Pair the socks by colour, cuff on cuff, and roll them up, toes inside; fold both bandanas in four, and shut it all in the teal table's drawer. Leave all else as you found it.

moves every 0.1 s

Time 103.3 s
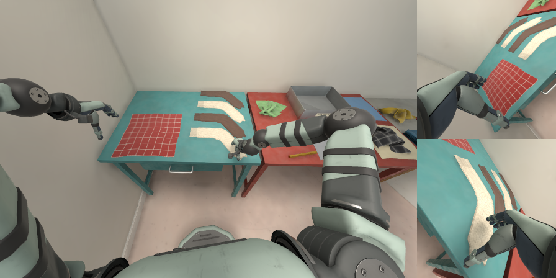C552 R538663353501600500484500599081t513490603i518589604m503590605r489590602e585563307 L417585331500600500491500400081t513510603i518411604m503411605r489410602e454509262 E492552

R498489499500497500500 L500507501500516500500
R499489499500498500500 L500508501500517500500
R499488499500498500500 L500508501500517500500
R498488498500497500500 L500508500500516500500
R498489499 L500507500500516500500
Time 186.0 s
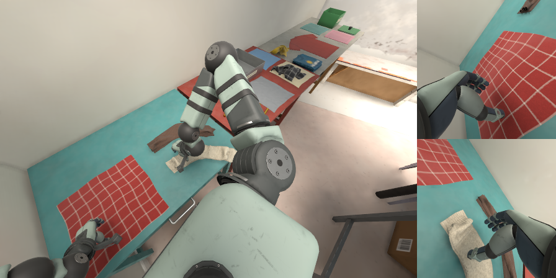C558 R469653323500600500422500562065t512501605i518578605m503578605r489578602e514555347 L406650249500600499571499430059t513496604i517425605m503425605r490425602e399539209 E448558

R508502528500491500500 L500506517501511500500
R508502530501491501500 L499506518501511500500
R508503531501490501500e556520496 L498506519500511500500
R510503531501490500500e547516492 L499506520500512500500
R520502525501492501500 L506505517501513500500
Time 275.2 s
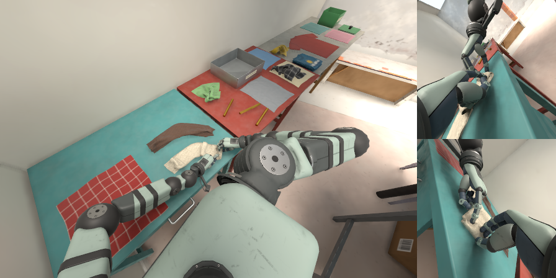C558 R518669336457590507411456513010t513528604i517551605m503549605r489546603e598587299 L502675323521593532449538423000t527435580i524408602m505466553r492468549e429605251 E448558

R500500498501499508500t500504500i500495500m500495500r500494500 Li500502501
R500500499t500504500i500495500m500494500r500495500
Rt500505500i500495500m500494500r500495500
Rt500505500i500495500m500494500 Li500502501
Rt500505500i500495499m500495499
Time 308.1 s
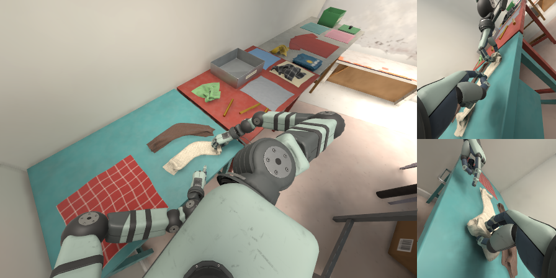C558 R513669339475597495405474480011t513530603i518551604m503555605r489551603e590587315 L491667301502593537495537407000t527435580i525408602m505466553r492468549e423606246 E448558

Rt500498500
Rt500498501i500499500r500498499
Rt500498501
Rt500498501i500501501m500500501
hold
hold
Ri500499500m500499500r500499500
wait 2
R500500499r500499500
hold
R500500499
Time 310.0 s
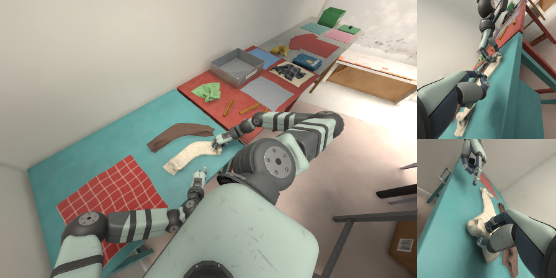C558 R513670340475597495405475480011t513528604i518550605m503552605r489548602e590588315 L491667301502593537495537407000t527435580i525408602m505466553r492468549e423606246 E448558

hold
Rm500497499
R501500499
hold
Rt501510497i500492498
hold
R500500498m500497499r500498500
Rt501511496
Ri500491497m500496499
hold
hold
R501501499
Rr501498499
R500500499
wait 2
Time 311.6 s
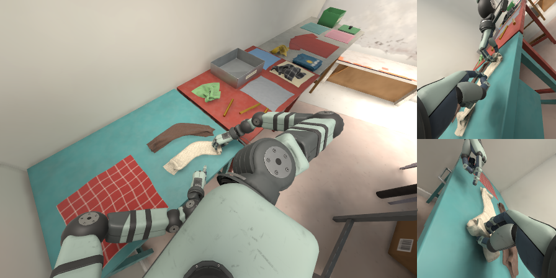C558 R513670340475597495405474480007t513530603i518549605m503550605r490545602e590588315 L491667301502593537495537407000t527435580i525408602m505466553r492468549e423606246 E448558

hold
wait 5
R499495498501500495500
R498490498501500490500
R497488497502500489500
R496488497502500489500
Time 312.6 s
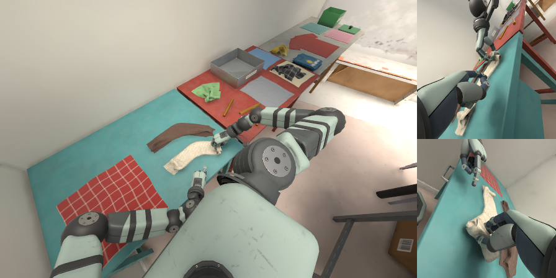C558 R512667339488599498403488480006t513530603i518548605m503549605r490545602e590585316 L491667301502593537495537407000t527435580i525408602m505466553r492468549e423606246 E448558

R495490497502500487500t501512496
R494492498503500486500
R494494498503500486500
R494495497503500485500m501497499
R494494497503500485500
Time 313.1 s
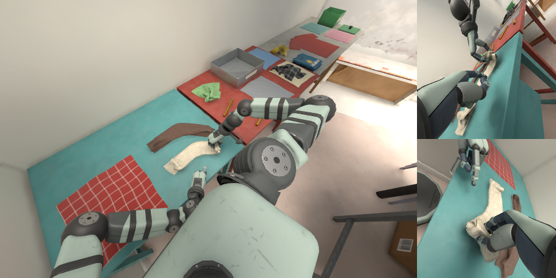C558 R510663339515599503403516480006t513530604i518548605m503549604r490545602e584581325 L491667301502593537495537407000t527435580i525408602m505466553r492468549e423606246 E448558

R494494497503500485500i499492497
R494495497503500485500
R494495497503500486500
R494495497503500486500
R494495497503500486500
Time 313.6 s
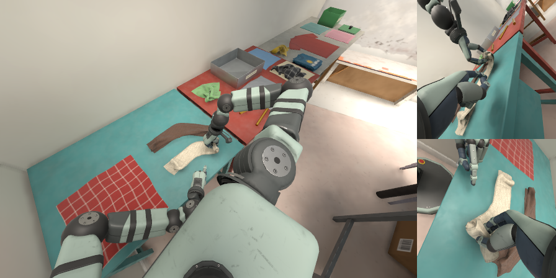C558 R508661338542591508411542481006t513529604i518548605m504549604r490545602e569575339 L491667301502593537495537407000t527435580i525408602m505466553r492468549e423606246 E448558

R496497498502500491500
Rr500499500
hold
hold
hold
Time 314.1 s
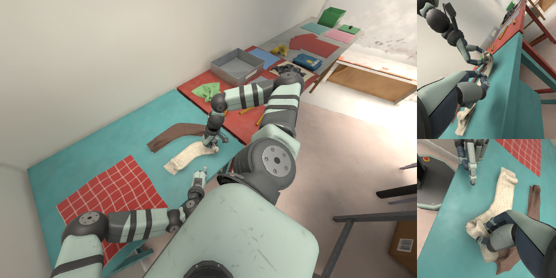C558 R508660338546588509414547482006t513529604i518547605m504548604r490544602e563573342 L491667301502593537495537407000t527435580i525408602m505466553r492468549e423606246 E448558

hold
hold
hold
R496500498502500494500 L501498501
R492502498503500488500 L501496504501501500500
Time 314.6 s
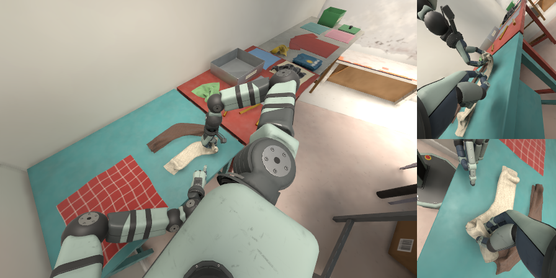C558 R507660338551585511417553483006t513529604i518547605m504548604r490544602e559572344 L491667301502593537494537407000t527435580i525408602m505466553r492468549e422606246 E448558

R489503498503500485500 L499496505
R490504498503500485500 L499496505501501499500
R491504498503500485500 L500496504
R492503498503500486500 L501496504500502500500
R492504497503500487500 L501496505500502500500
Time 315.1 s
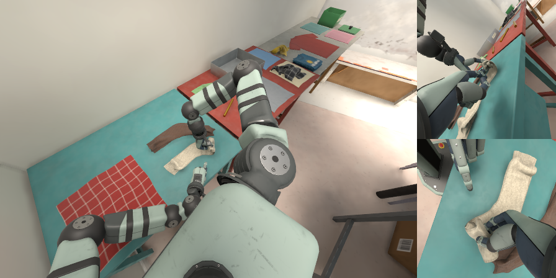C558 R503662338573567515435574486006t513529604i518547605m504548604r490544602e531568351 L491665305503593537492537408000t527435580i525408602m505466553r492468549e422607244 E448558

R493506498503500489500e456496498 L500496505501502500500
R494507498503500490500 L500497505501503500500
R494506499502500490500e461500493 L500497505
R494506498502500490500e460501490 L501497504500502500500
R494506498502500491500e463501489 L500497504500502500500
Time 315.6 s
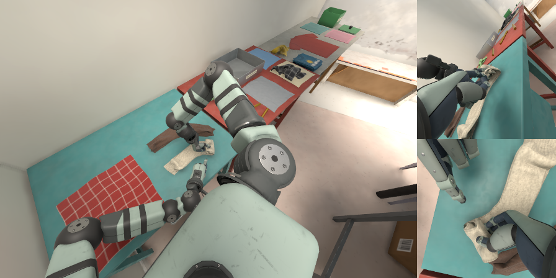C558 R500665338584552518449586489006t512530604i518547605m504548604r490544602e508568348 L491664308505593538489538408000t527435580i525408602m505466553r492468549e420607243 E448558

R497503499501500494500 L500497502500502500500
hold
hold
hold
hold
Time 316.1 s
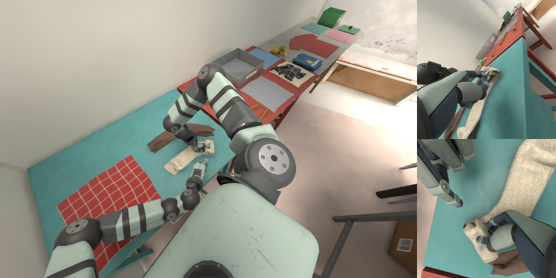C558 R500666338586547518454588490006t512530604i518547605m504548604r490544602e503568346 L492663309505593537487538408000t527435580i525408602m505466553r492468549e420607243 E448558

hold
L502500508
L505501517
L506501521
L505500521e510507504
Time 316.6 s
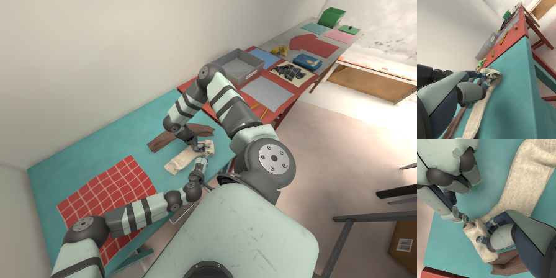C558 R500666338586547518454588490006t512530604i518547605m504548604r490544602e503568346 L493664316505593537487537408000t527435580i525408602m505466553r492468549e423609244 E448558

L505500520e511507504
R500499498 L504501518e511504505
L503504511e509502504
L502508504e506503502
L500510500e504503501
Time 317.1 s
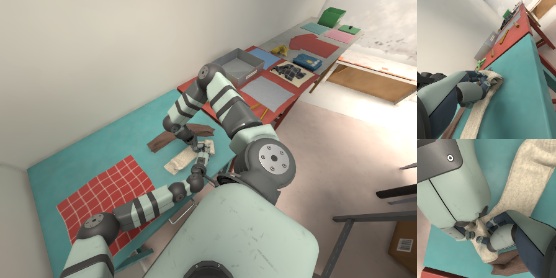C558 R499666338586547518454588490006t512530604i518547605m504548604r490544602e503568346 L495667323505593537487537408000t527435580i525408602m505466553r492468549e428611246 E448558

L500510499e504503500
L501510499e504503500
L500509500i499500500e504504500
Rr500499500 L500506499i499500501
Rt501513496i499491497
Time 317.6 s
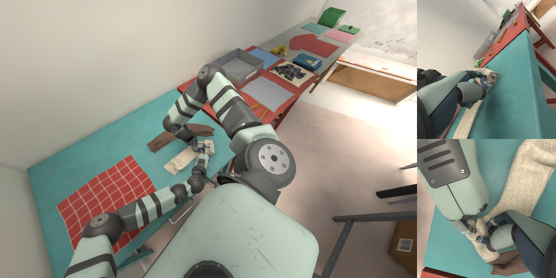C558 R499666338586547518454588490006t513530604i518549605m504548604r490544602e503568346 L495671323506593537487538408000t527435580i524406601m505466553r492468549e430612246 E448558

hold
Rm500497499
hold
R500497499500500501500t500505498i500497498m500503500r499506501 L499502500i499502501
R500496499t500490500i501509500m500513501r499517501 L499504499
R500495499500500502500t499481501i501517500m500518501r500521500 L499505498
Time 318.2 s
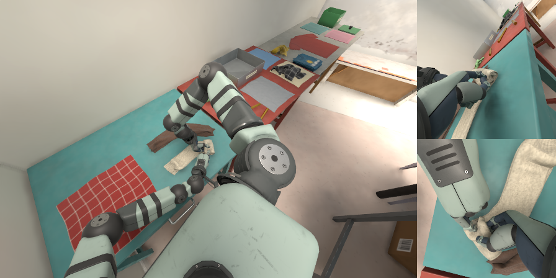C558 R499666338586548518453588490010t513530604i517553606m504552605r489549603e504568346 L495672324506593538487538408000t527435580i524407602m505466553r492468549e430613246 E448558

R499495499t499478500i500517499m500517500r501515499 L499506499i500503500
R497496499500500503500t500485500i500514499m500516500r501510499 L500505499
R496496499499500504500t500494500i500508499m499513500r500507499 L500503499
R495496499499500504500i500505499m499512500 L500503500
R494497499499500504500 L501503500
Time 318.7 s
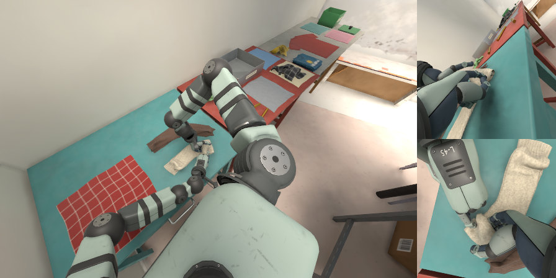C558 R498663338582554518447584489049t512510605i518573605m503570605r489569602e507565347 L494674324505593537487538408000t527435580i524408601m505466553r492468549e431613246 E448558

R494497499499500505500i500498500m500507500r500501500 L501502499
R495497499499500506500i500496501m500505500
R496497498499500507500m500503500
R496497498499500507500m500500501
R496496498498500507500m500497501 Li501502501
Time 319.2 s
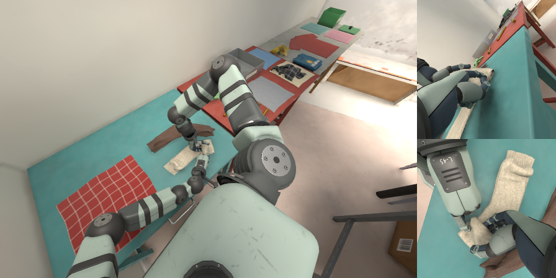C558 R495663338576563516439578487050t512510605i517569605m503575605r489569602e513563349 L494675324506592538488538408000t527435580i524408601m505466553r492468549e431613246 E448558

R497497499499500505500m500495501
Rm500495500
R500499499500500501500m500496500 Li500502502
hold
hold
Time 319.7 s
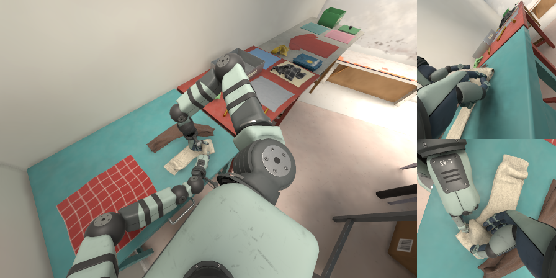C558 R494662338573567516435574486047t512510605i517569605m503569606r489569602e517563349 L494675324506592538488538408000t527435580i525406602m505466553r492468549e431613246 E448558

R501499499500500501500t500499500m500500499
R503499500499500505500t500496500i500504500m500504500r500504500 L500501499i500501500
R505498502498500511500t500492500i500507500m500508500r500508500
R507498503497500513500t500490500i500510500m500511500r500510500 Li500502500
R507498503497500513500t500488500i500511500m500511500r500511500 Li500504501
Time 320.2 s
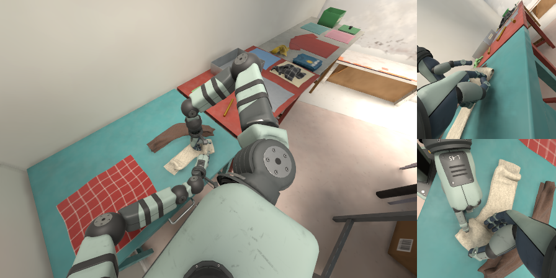C558 R495662339563576513425564484060t512503605i518575606m503576606r489576602e529563350 L494675324506592538487538408000t527435580i525406602m505466553r492468549e431613246 E448558

R506498502497500514500t500491500i500509500m500509500r500509500
R505499502497500514500 Li500504501
R506501501498500513500 Li500504501
R507503501498500513500
R507504501497500513500 Li499504501
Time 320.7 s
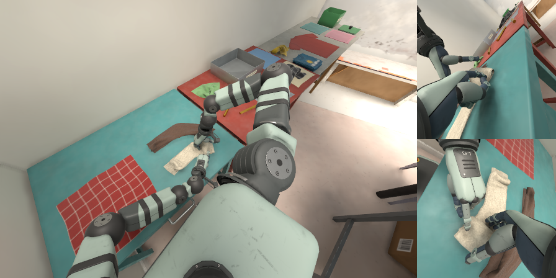C558 R498663340539592508410540481078t512494605i518584606m503584606r489585602e553568347 L494675324506592538487538408000t527435580i524407601m505466553r492468549e431613246 E448558

R507504501497500513500
R506504501498500513500 Li499504502
R506504500498500513500
R505505500497500513500
R505505500497500512500 Li500505502
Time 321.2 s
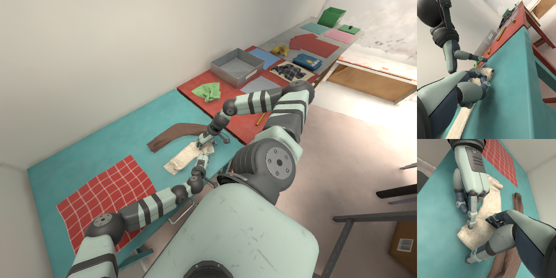C558 R500666341515599503403516480077t512495605i518584606m503584606r489585602e571577337 L494675324506592538487538408000t527435580i524407602m505466553r492468549e431613246 E448558

R504505500498500511500
R504506500498500512500
R504506500498500512500
R504505500498500511500
R502502499499500506500
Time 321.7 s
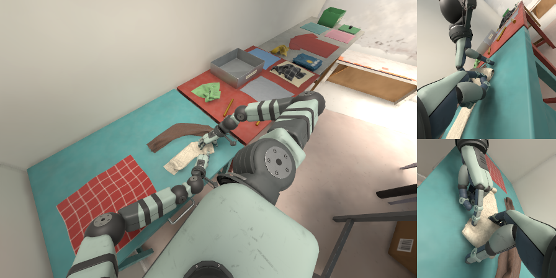C558 R501670341495600499402495480078t512495605i518584606m503584606r489585602e579581330 L494675324506592538487538408000t527435580i524408602m505466553r492468549e430613246 E448558

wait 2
R500499499500500500500
Li500505501
hold
Ri500499500m500499500r500498500
R499500498t500504500i500496500m500495500r500495500 Li500504501
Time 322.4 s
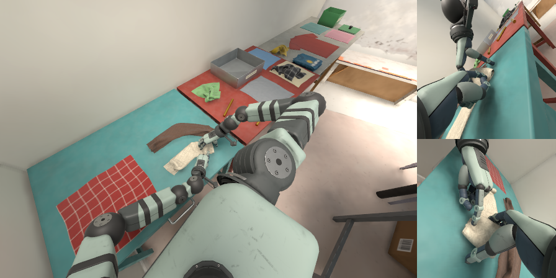C558 R501670341494600499402494480077t512495605i518584606m503584606r489585602e579582330 L494675324506592538487538408000t527435580i525409602m505466553r492468549e430613246 E448558

R498500498t500507500i500492500m500492500r500491500
R497500498t500510500i500490500m500490500r500490500
R497500499t500509500i500490500m500489500r500489500 Li499503501
R497499499t500509500i500490500m500488500r500489500 L500499498
R497499498500500501500t500509500i500490500m500489500r500495500 L500497498
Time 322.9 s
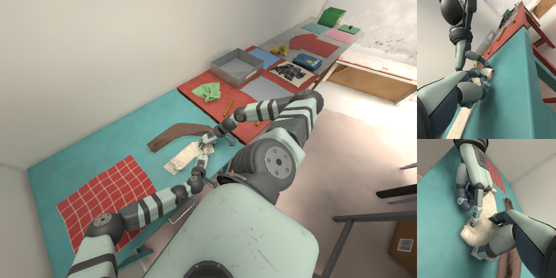C558 R499670341494600499402494480049t512507605i517570606m503569606r489569602e578581331 L494674324506593537487538408000t527435580i524409602m505466553r492468549e430613246 E448558

R497499498t500509500i500497500m500495500r500495500 L500493497i499502501
R498499498t500502500i500496500m500497500r500496500 L500489495500500501500
R498499498500500501500t500502500 L501486493
R497499498m500498499r500497500 L501484489i500498500
R497499498500500501500t501507499i500495499m500496499r500494500 L498486480i501497499e487497493
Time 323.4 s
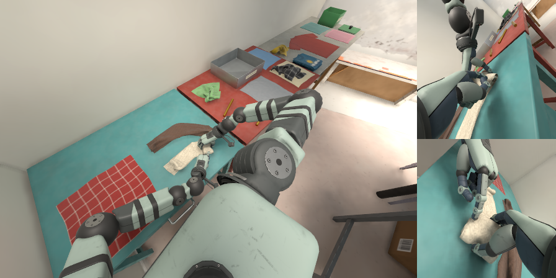C558 R497670340492600498402492480039t512513605i517564606m503564605r489564602e577581332 L494668320505593537487538408000t527435580i524409603m505466553r492468549e427611246 E448558

R497499498t501513498i500492499m500495499r500494500 L493490473
R497499498500500501500t501514497i500492498m500495499r500494500 L486495470
R497499498t500508498i500495499m500496499r500495500 L482498469e478491488
R498499498500500501500t500502500m500496500r500495500 L479502470499500500500
R498499498t500498501i500500501m500498501r500496500 L479504474
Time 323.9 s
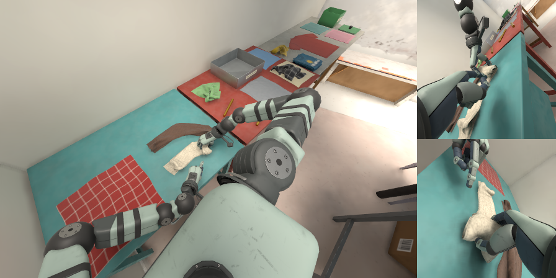C558 R496670340491600498403490480020t513524603i517556604m503557604r489555602e576580333 L485666305505593537487537408000t527435580i524408602m505466553r492468549e417607240 E448558

R499499499500500501500t499497501r500497500 L487502485
Rm500499501r500497500
R501500499i500499500m500498500 L500500499
Rr500498500
Rr500498500
L500500498
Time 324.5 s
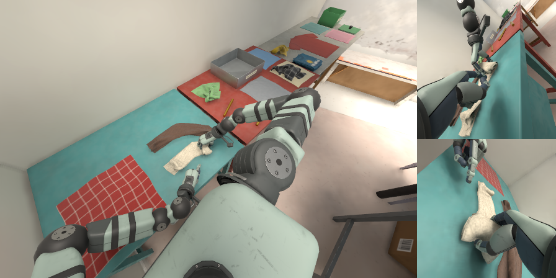C558 R496670340490599498403490480021t513522604i517556605m503555605r489552602e576580333 L483667302505593537487537408000t527435580i524408602m505466553r492468549e414605239 E448558

Rt500501500i500499500m500499500
R499499499500499502500t501505499i500496499m500498499
R499499499499499504500t501510498i500494499m500497499
R498499498t501511498i500494499m500496499
Ri500495499r500499500
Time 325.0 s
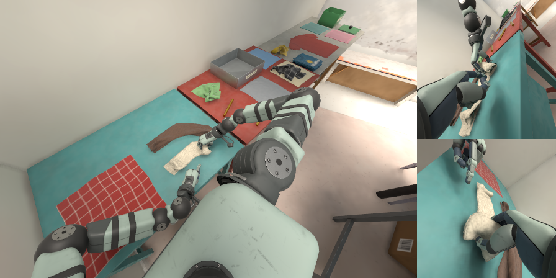C558 R495670340487599497403486479011t513529603i517551604m503552604r489550602e576580333 L483667302505593537487537408000t527435580i524408602m505466553r492468549e414605239 E448558

R498498498t500506499i500496499m500497500r500498500
Rt500505499i500496499m500497500r500497500
Rt500505498i500496499r500497500
Rt500506498i500495499m500497499
Rm500497499r500498500
hold
Rm500497499r500498500
Rt500507498i500495499
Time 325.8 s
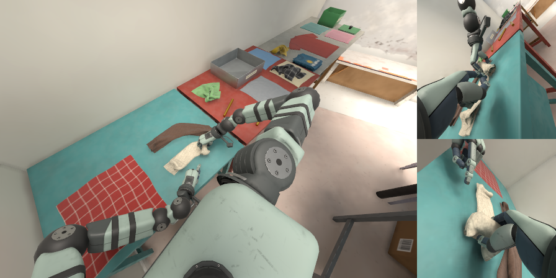C558 R494670339487599497403486479005t514531603i518549605m503549604r489546603e576580334 L483667302505593537487537408000t527435580i524408602m505466553r492468549e414605239 E448558

hold
Rm500497499
Rt500508498r500499499
Ri499495498m501496499
Ri499494498r500498500
hold
Rm500496499
Rt500509497
R498496498502500495500
R494492498503499488500
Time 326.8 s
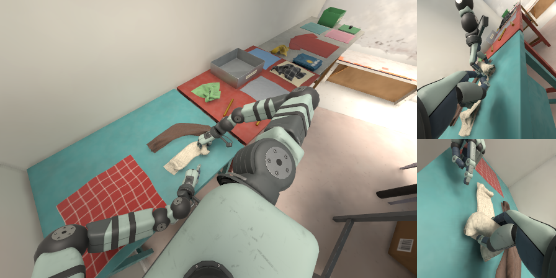C558 R494669339492600498403492479005t514531603i517548605m503548605r489544603e575580334 L483667302505593537487537408000t527435580i524408602m505466553r492468549e414605239 E448558

R492490497504498483500i500493498
R491490497505498482500r500499499
R491491497505498483500m500496499
R493494496504498484500t500510497
R494495496504497485500r500499500
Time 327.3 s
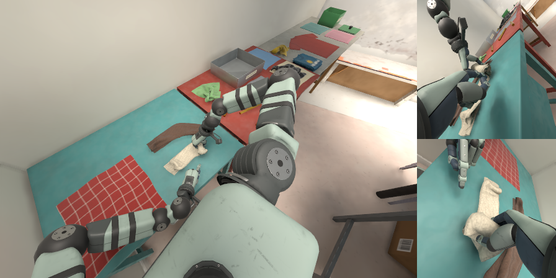C558 R491665339524597507406525475004t514530604i517547605m503547605r489543602e559571344 L483667302505593537487537408000t527435580i524408602m505466553r492468549e414605239 E448558

R493496496504497485500
R493496496505497485500t500511496i500493498m500496498r500498500
R493496496505497485500e453488508
R494496496504498485500e455491505
R495497496504498486500e453489501
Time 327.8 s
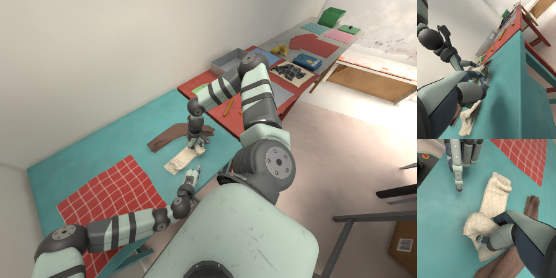C558 R489663338549586516419552474004t514530604i518547605m503547605r489542602e535563350 L483667302505593537487537408000t527435580i524408602m505466553r492468549e415605239 E448558

R496497497503498490500e465492499
R498498498m501496499e485497499
Re497500500
hold
Rt500512496
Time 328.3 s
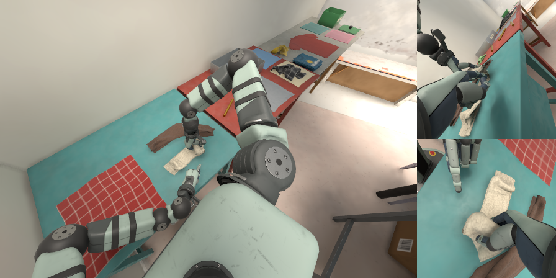C558 R488662338554582519422557474004t514530604i518547605m504546605r489542602e526560350 L484667302505593537487537408000t527435580i524408602m505466553r492468549e415605239 E448558

hold
hold
hold
R498500498502498495500 L497498497500498499500
R495501497504496491500 L494496496500497499500
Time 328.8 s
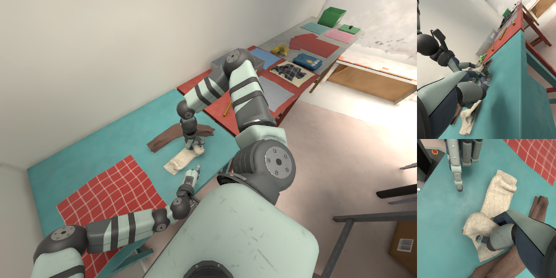C558 R487662338557579522426561473004t514530604i518547605m504546605r489542602e523560349 L482666302505593537489537408000t527435580i524408602m505466553r492468549e414605238 E448558

R493501496504496489500 L492496495501496500500
R493502495504496489500 L492496496501496500500
R494502496504495490500 L494496496500497500500
R496502497504495490500 L495496496500496500500
R496502497505496490500 L497496498500496500500e499502497
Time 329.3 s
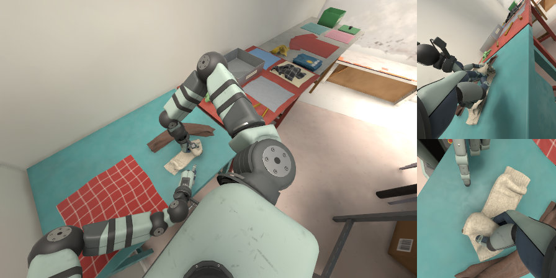C558 R485663337569564533442577473004t514530604i518547605m504546605r489542602e503560345 L479664301502593538495538407000t527435580i524408602m505466553r492468549e413604238 E448558

R497504497505496491500 L499495501500496500500e500504497
R497505497505495491500m500496498 L499495502500496500500
R497505498505495491500 L500496502500496500500
R497505498505496492500 L500496502500496500500
R498504498504496492500 L500495502501497500500
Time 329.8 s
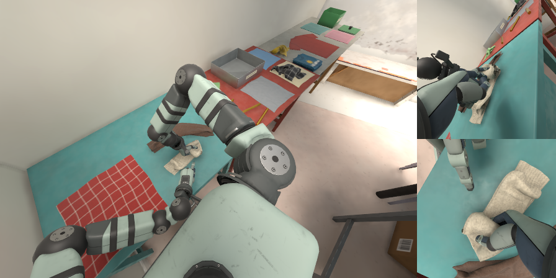C558 R483666337576548544458588476004t514530604i518547605m503546605r489542602e488564338 L478662302500593537502537407000t527435580i524408602m505466553r492468549e414605238 E448558

R498502498502497495500
L500499499500499500500
hold
hold
hold
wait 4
